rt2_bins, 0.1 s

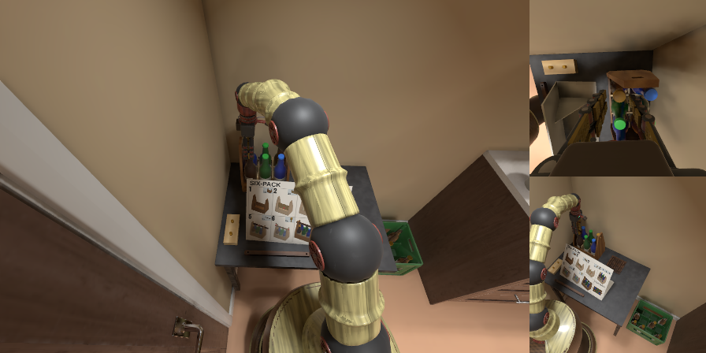R 754 121 1030, 0 3 -100, 98 -20 -1, 46. Base. Camera 56 181 1763, 59 -11 -80, -18 -98 0

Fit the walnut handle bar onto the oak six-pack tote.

0 116 122 136 128 128 128 196 128 128 128
